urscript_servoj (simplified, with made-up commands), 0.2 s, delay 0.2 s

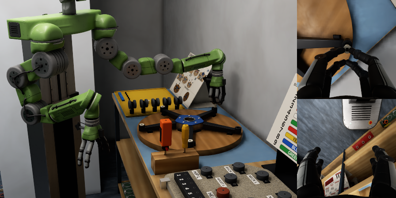R joints -5 -66 70 111 117 152 32, 266 -180 53, 0 0 -100, 0 100 0, 126, tips 18 -74 147, 18 74 147, -18 74 147, -18 -74 147. L joints 42 47 34 19 45 -122 -102, 545 595 107, 6 -2 -100, 21 98 -1, 8, tips 18 12 146, 18 -11 146, -18 -7 146, -18 4 146. Torso joints 660. Base. Camera 1160 -1304 782, -46 83 -32, 88 48 -1
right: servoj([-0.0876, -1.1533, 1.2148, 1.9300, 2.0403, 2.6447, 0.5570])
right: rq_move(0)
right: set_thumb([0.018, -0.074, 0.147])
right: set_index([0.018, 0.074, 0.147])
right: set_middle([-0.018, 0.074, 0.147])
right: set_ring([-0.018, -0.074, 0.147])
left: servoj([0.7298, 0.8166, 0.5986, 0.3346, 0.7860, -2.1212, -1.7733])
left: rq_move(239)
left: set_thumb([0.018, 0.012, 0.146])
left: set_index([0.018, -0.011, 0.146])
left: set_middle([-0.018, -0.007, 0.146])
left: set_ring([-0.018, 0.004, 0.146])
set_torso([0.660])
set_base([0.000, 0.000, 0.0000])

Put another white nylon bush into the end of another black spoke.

right: servoj([-0.0887, -1.1528, 1.2151, 1.9295, 2.0397, 2.6451, 0.5577])
left: servoj([0.7179, 0.7441, 0.6545, 0.3778, 0.7520, -2.1244, -1.7662])
left: rq_move(254)
left: set_thumb([0.018, 0.000, 0.141])
left: set_index([0.018, 0.006, 0.138])
left: set_middle([-0.018, 0.012, 0.137])
left: set_ring([-0.018, -0.016, 0.136])
set_base([0.000, 0.000, -0.0003])
